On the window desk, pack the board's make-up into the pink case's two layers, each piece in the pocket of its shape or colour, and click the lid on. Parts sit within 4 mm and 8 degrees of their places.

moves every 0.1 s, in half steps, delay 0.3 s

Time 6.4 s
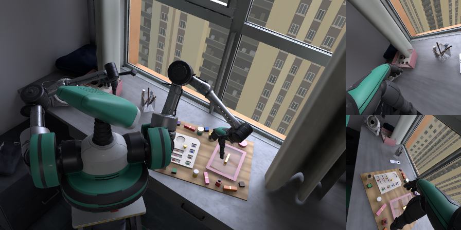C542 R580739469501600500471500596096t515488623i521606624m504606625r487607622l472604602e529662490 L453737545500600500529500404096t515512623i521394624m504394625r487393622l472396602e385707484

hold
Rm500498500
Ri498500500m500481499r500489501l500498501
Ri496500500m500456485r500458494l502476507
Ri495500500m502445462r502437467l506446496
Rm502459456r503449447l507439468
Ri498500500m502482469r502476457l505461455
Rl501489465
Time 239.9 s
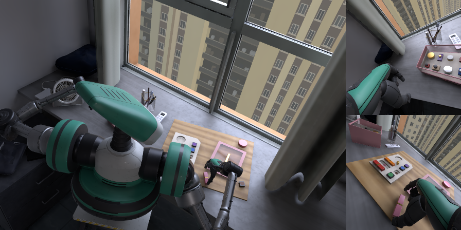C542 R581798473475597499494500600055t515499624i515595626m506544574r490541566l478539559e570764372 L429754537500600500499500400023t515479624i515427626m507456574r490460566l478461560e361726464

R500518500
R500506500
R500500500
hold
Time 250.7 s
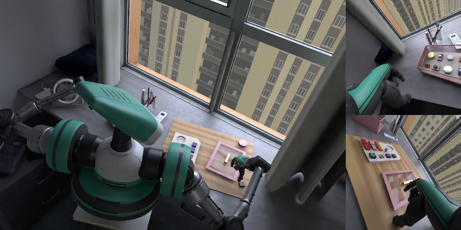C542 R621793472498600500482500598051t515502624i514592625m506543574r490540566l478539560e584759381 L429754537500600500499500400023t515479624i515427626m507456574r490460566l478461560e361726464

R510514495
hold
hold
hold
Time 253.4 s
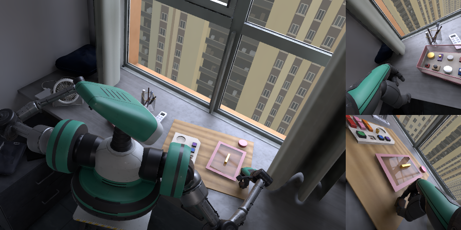C542 R628805468500600500491500600012t515525624i515562625m506543572r490540564l479539558e580762380 L429754537500600500499500400023t515479624i515427626m507456574r490460566l478461560e361726464

hold
Rt501508498m500500497r500501498l500501498
hold
hold
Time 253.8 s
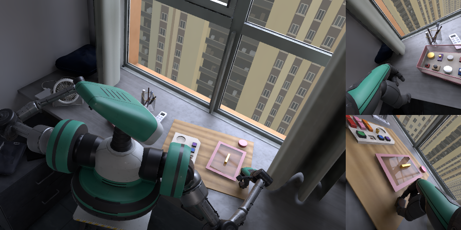C542 R628805468500600500491500600012t515526625i515562626m506544569r490540561l479540555e580762380 L429754537500600500499500400023t515479624i515427626m507456574r490460566l478461560e361726464

Ri501492498m500501498r499501499l500501499
R500490500
R500476500
R496462502500498500500e512484497
R490458505500494502500
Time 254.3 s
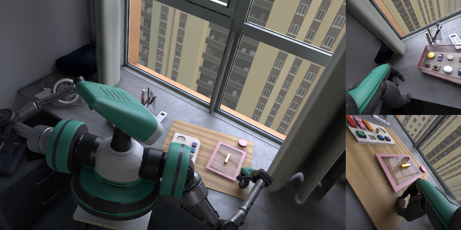C542 R628805468500600500491500600012t515526624i515562626m506544566r490541559l479541553e580762380 L429754537500600500499500400023t515479624i515427626m507456574r490460566l478461560e361726464

R475460514500488502500
R458470525498478500500
R443478534498470500500
R435482539500464500500
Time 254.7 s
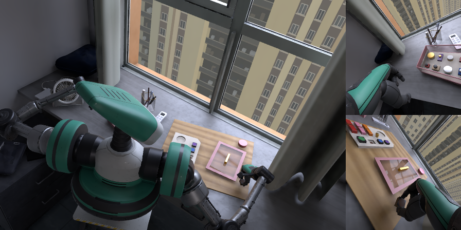C542 R626798469500600500489500599013t515526624i515562626m506545565r490541559l478541553e582759380 L429754537500600500499500400023t515479624i515427626m507456574r490460566l478461560e361726464

R428486543500462500500
R428488545500462500500
R428492543500462502500
R428494543500462502500
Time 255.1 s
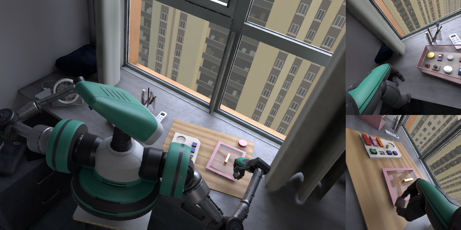C542 R615793476501600500468501595013t515526624i515562626m506545565r490541559l478541553e586758383 L429754537500600500499500400023t515479624i515427626m507456574r490460566l478461560e361726464

R428496543500462502500
R428498543500462500500
R428500543502462500500
R428500543502464502500
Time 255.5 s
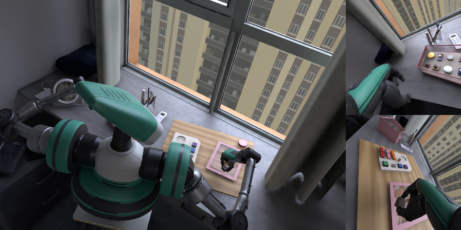C542 R600792484501600499444501583013t515526624i515562626m506545565r490541559l478541553e591755390 L429754537500600500499500400023t515479624i515427626m507456574r490460566l478461560e361726464

R428502543502464502500
R428504543500462500500
R428506543500462500500
R430510543500464502500
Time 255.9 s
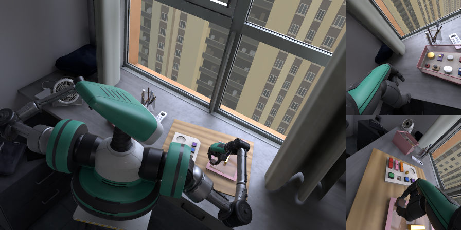C542 R586792493500600499424501565013t515526624i515562626m506545565r490541559l478541553e595753400 L429754537500600500499500400023t515479624i515427626m507456574r490460566l478461560e361726464

R433514541502466502500
R439518537502468502500
R452522528502474502500
R469526518500484500500
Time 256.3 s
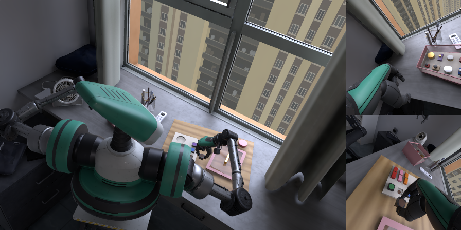C542 R571794501501600499410501543013t515526624i515562626m506545565r490541559l478541553e595755414 L429754537500600500499500400023t515479624i515427626m507456574r490460566l478461560e361726464

R485524509500492500500
hold
R498502500
hold
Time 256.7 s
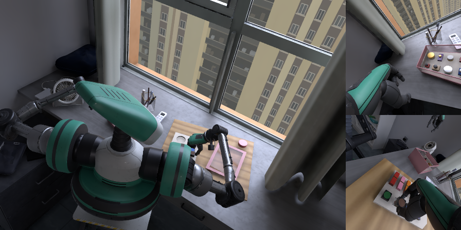C542 R562798507501600499404501528013t515526624i515562626m506545565r490541559l478541553e592759421 L429754537500600500499500400023t515479624i515427626m507456574r490460566l478461560e361726464

hold
R500504500504502502500
R498510500506502504500
R498514498
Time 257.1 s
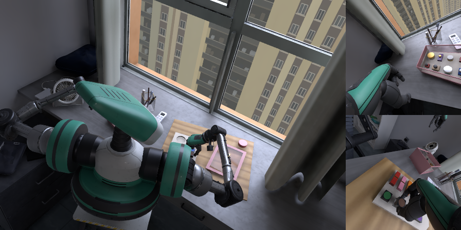C542 R562799507500600500404500528013t515526624i515562626m506545565r490541559l478541553e592759421 L429754537500600500499500400023t515479624i515427626m507456574r490460566l478461560e361726464

R498512500
R500510500
R500508500
hold
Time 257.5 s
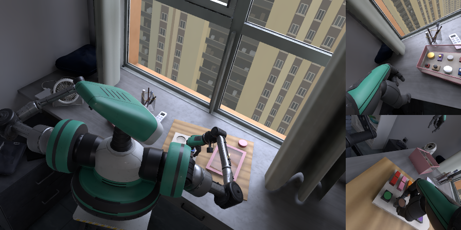C542 R562801507498600502404498529013t515526624i515562626m506545565r490541559l478541553e591760420 L429754537500600500499500400023t515479624i515427626m507456574r490460566l478461560e361726464

R500502500
hold
R500500500
hold
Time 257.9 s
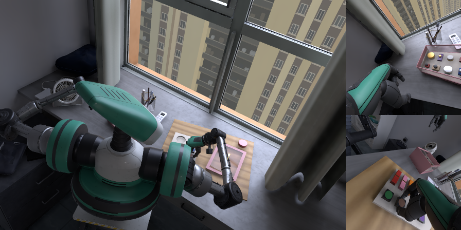C542 R562803507498600502404498529013t515526624i515562626m506545565r490541559l478541553e591760420 L429754537500600500499500400023t515479624i515427626m507456574r490460566l478461560e361726464

hold
Rt501504499i501496499
Rt501500500i500499500
Rt500499500i500501500
Rt500499500i500502500
Rt500498500i500503500
Rt499497500i499503500
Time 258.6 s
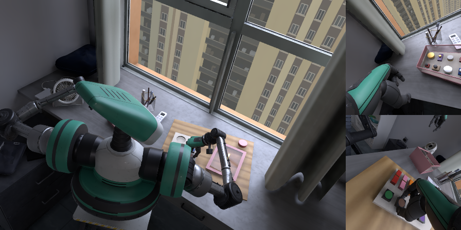C542 R562803507498600502404498529014t515525625i515563626m506545565r490541559l478541553e591760420 L429754537500600500499500400023t515479624i515427626m507456574r490460566l478461560e361726464

Rt500496500i500508499m500499503r500500502l500499502
Rt500498500i500506499m500499505l500498503
Rt500501500i500503500m500501504l500499502
Rt500503500m500500506r500500502l500500502
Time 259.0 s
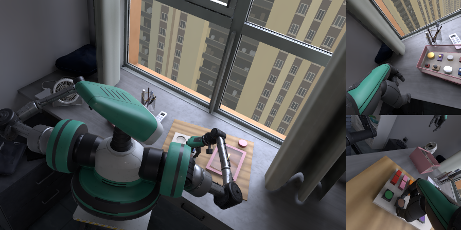C542 R562803507498600502404498529018t515522625i515566626m506545565r490541559l478541553e591760420 L429754537500600500499500400023t515479624i515427626m507456574r490460566l478461560e361726464

Rt500502500i500499500m500500502l500500502
Rm500500502r500500502
Rm500500502r500500502l501500502
Rr500500502
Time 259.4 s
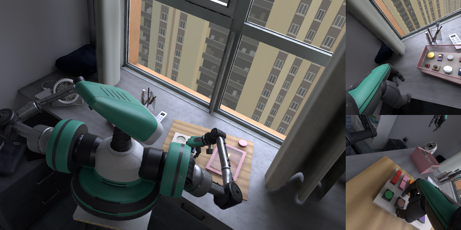C542 R562803507498600502404498529020t515523625i515571626m506544571r490541562l478540556e591760420 L429754537500600500499500400023t515479624i515427626m507456574r490460566l478461560e361726464

R500490500r500500502l501500502
R500474500
R510464503500506500500r500499501
R521464508500514500500r500499501l500499501
R537470515500524500500
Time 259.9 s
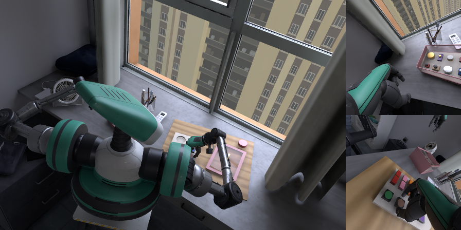C542 R562801507498600502404498529019t515523625i515570626m506544574r490541565l479540559e591760420 L429754537500600500499500400023t515479624i515427626m507456574r490460566l478461560e361726464

R550474522500532500500
R560480525498536500500
R562484525500538500500
R562486525500538500500
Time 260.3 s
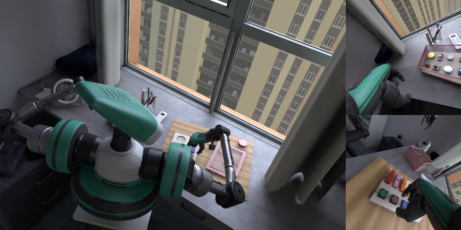C542 R568795510499600502410498543019t515523625i515570626m506544574r490540566l478539560e593757419 L429754537500600500499500400023t515479624i515427626m507456574r490460566l478461560e361726464

R562488525500538498500
R562490525500538498500
R562492525500538498500
R562494525500538500500
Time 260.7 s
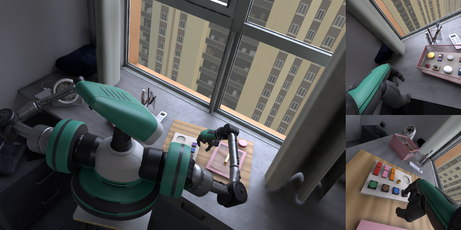C542 R581792515499600502424498565019t515523625i515570626m506544574r490540566l478539560e595755419 L429754537500600500499500400023t515479624i515427626m507456574r490460566l478461560e361726464

R562494527500538500500
R562496527500538500500
R562498525500538498500
R562498525500540498500
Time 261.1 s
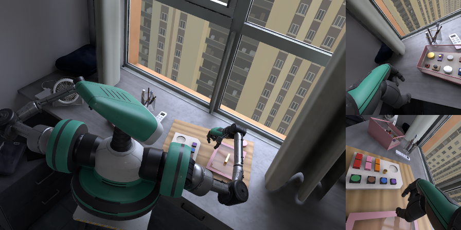C542 R593791520499600501444499583019t515523625i515570626m506544574r490540566l478539560e595754420 L429754537500600500499500400023t515479624i515427626m507456574r490460566l478461560e361726464

R562498525500540498500
R562500525500538500500
R562502525500538500500
R562502525500538498500
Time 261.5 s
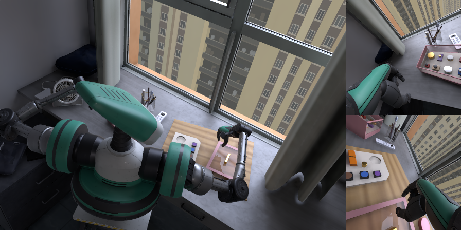C542 R606790525500600501468499595019t515523625i515570626m506544574r490540566l478539560e596753423 L429754537500600500499500400023t515479624i515427626m507456574r490460566l478461560e361726464

R562502525500538498500
R562504525500538498500
R562506525500540500500
R562508525500540500500
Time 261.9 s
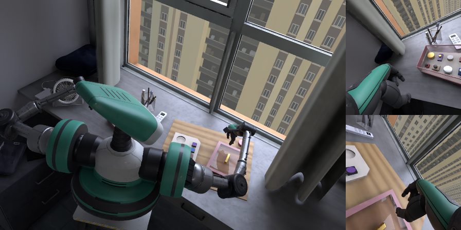C542 R619791531500600500494500600019t515523625i515570626m506544574r490540566l478539560e595752428 L429754537500600500499500400023t515479624i515427626m507456574r490460566l478461560e361726464

R562510527500538498500
R560514525500536498500
R556516522500534498500
R547520518500530498500
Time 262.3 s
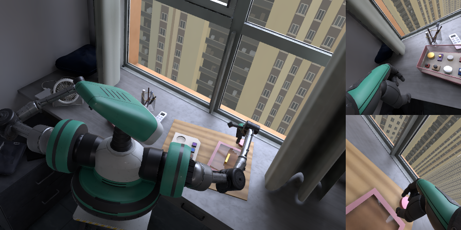C542 R631793536499600500521500598019t515523625i515570626m506544574r490540566l478539560e593751436 L429754537500600500499500400023t515479624i515427626m507456574r490460566l478461560e361726464

R533522515500522498500
R519520510500512498500
hold
R502502500
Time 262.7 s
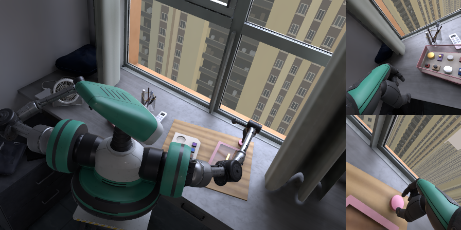C542 R641796540499600500540501591019t515523625i515570626m506544574r490540566l478539560e591748444 L429754537500600500499500400023t515479624i515427626m507456574r490460566l478461560e361726464

hold
hold
hold
Rt500497501i500505501m499500505
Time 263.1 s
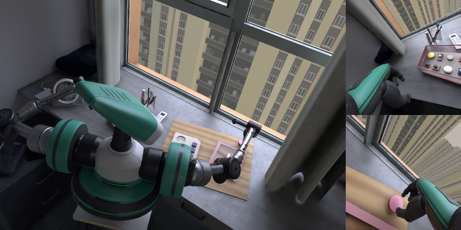C542 R642798540500600500542500591019t515523625i515570626m506544574r490540566l478539560e590748445 L429754537500600500499500400023t515479624i515427626m507456574r490460566l478461560e361726464

Rt500486502i500517502m499505523
Rt500475501i504524501m498527544
Rt500471498i507525498m498551544
Rt500478496i508518497m498553526
Ri505511497m503536507
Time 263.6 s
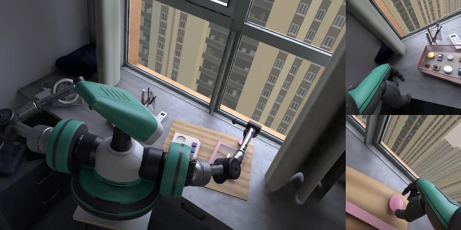C542 R642798540500600500542500591043t515510627i516587628m505549599r490540566l478539560e590748445 L429754537500600500499500400023t515479624i515427626m507456574r490460566l478461560e361726464

Rm503518500
hold
Ri500501500
hold
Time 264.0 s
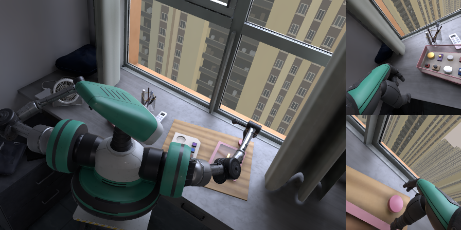C542 R642798540500600500542500591096t515488623i524605624m506603625r490540566l478539560e590748445 L429754537500600500499500400023t515479624i515427626m507456574r490460566l478461560e361726464

hold
Rt500505501i500496501m500499500
Rt500512502i500489501m500493500
Rt500517501i500485501m500488500
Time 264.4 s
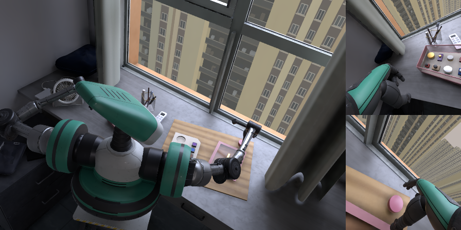C542 R642798540500600500542500591096t515488623i524606624m507606625r490540566l478539560e590748445 L429754537500600500499500400023t515479624i515427626m507456574r490460566l478461560e361726464

Rt500514501i500488500m500488500
Rt500506500i500495500m500488500
Rt500504500i500495500m500495500
Rm500495500
Rt500503500i500499500m500499500
